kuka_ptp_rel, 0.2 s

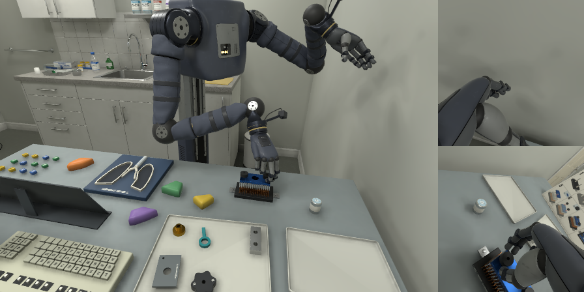R joints 3 17 -35 117 -18 -95 65, 428 -152 87, 0 1 -100, 86 -51 -1, 30, tips 15 24 124, 24 70 126, 6 69 126, -10 40 66, -22 39 59. L joints 51 38 -36 134 24 -113 126, 531 183 420, 60 -45 -66, -50 -86 13, 96, tips 15 12 123, 21 -106 124, 4 -106 125, -13 -107 122, -28 -104 102. Torso joints 855. Base. Camera 758 -741 535, -60 65 -46, 73 68 0

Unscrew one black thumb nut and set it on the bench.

R: PTP_REL {A1 1.48, A2 -9.41, A3 2.51, A4 -6.25, A5 -10.32, A6 -10.16, A7 11.58}
R: GRIP(19.4)
R: SET_thumb({thumb_x -0.1, thumb_y 5.1, thumb_z 0.0})
R: SET_index({index_x 0.1, index_y -6.4, index_z 0.0})
R: SET_middle({middle_x 0.0, middle_y -5.9, middle_z 0.0})
L: PTP_REL {A1 0.01, A2 0.01, A3 0.03, A4 0.05, A5 0.03, A6 -0.05, A7 0.01}
